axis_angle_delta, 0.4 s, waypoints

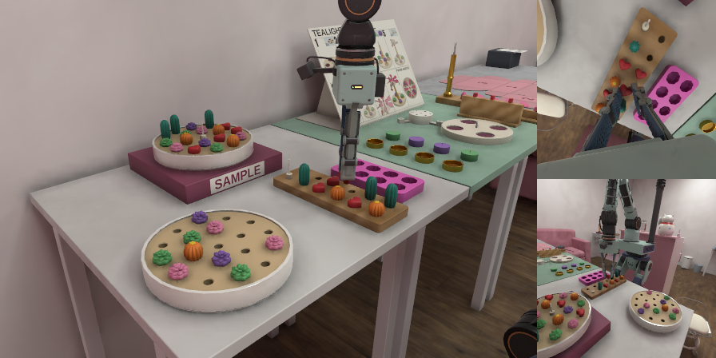R 449 168 75, 0 1 -100, 71 -70 -1, 24. Camera 3 754 377, 68 -60 -41, -67 -74 -2

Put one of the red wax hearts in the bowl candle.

position: 1.7 14.0 4.3; rotation: -0.56 0.13 -0.82 0.7; gripper: 1.9
